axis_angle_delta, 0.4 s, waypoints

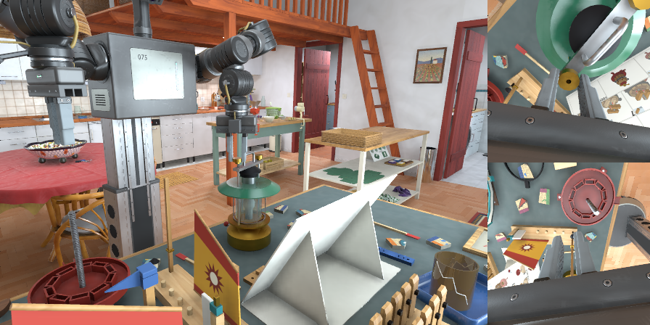R 476 -449 402, 0 0 -100, -99 -10 0, 15. L 516 -14 293, 0 0 -100, 85 52 0, 27. Base. Camera 1078 -663 490, -62 75 -24, 77 64 0

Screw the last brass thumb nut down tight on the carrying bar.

right position: 0.1 0.1 0.0; rotation: -0.24 0.97 0.06 0.1
left position: 0.0 0.1 0.4; rotation: -0.20 0.97 -0.16 0.2; gripper: 2.1
base: 0.0 0.0 0.0
